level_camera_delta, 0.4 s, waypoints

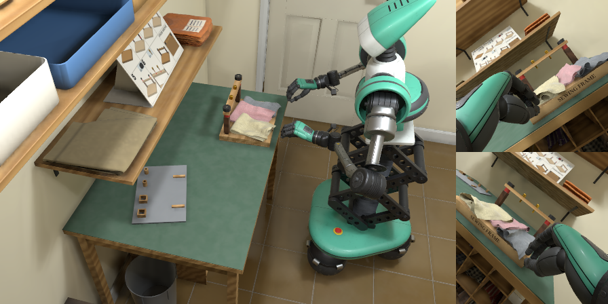R 309 1219 1711, -60 79 -9, -78 -61 -12, 2, tips 15 39 124, 21 57 125, 4 53 125, -12 53 122, -28 54 110. L 260 1227 1465, -67 65 34, 59 76 -28, 0, tips 15 -39 125, 21 -53 126, 4 -53 126, -13 -51 122, -28 -55 109. Base. Camera 1286, 0 67 74, 100 0 0

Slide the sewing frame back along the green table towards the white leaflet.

R488517462500508502498t500505500i500495500m500497500r500498500l500499500 L490518503494502494500t502476491i498514495m500508497r500500500l500502500
